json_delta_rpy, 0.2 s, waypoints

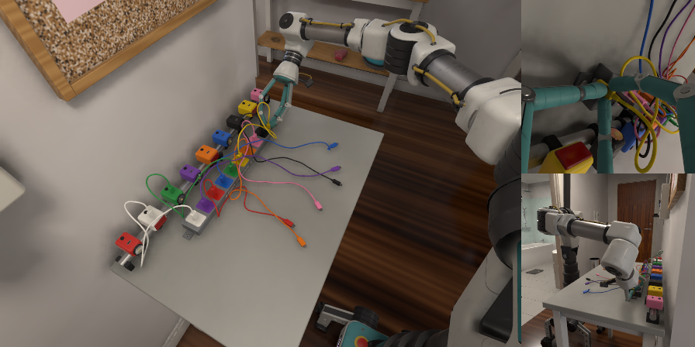R 614 -430 38, 1 76 -65, 1 64 76, 8, tips 0 -8 196, 11 1 198, -11 2 198. Base. Camera 277 201 681, 32 -53 -79, -88 -47 -4

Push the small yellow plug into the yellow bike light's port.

{"arm": {"position": {"x": 0.7, "y": 2.2, "z": -0.3}, "rotation": {"roll": 0.1, "pitch": 0.0, "yaw": 0.1}, "thumb": {"thumb_x": 0.0, "thumb_y": -0.2, "thumb_z": 0.4}, "index": {"index_x": -0.7, "index_y": 1.0, "index_z": -0.4}, "middle": {"middle_x": 0.6, "middle_y": 1.0, "middle_z": -0.3}}, "base": {"forward": 0.1, "left": 0.0, "turn_left": 0.0}}
